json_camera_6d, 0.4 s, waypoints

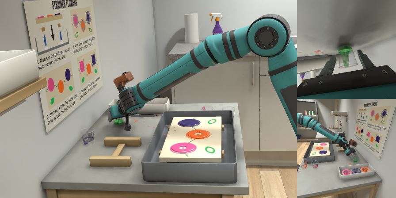R -132 80 1574, -30 35 89, -90 20 -38, 67. Camera 550, -8 -95 -29
{"arm": {"position": [-0.132, 0.080, 1.574], "rotation": [0.307, 0.917, -0.253, -0.902, 0.196, -0.385], "gripper": 0.067}}

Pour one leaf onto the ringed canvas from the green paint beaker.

{"arm": {"position": [-0.132, 0.080, 1.574], "rotation": [0.302, 0.918, -0.256, -0.904, 0.190, -0.384], "gripper": 0.062}}
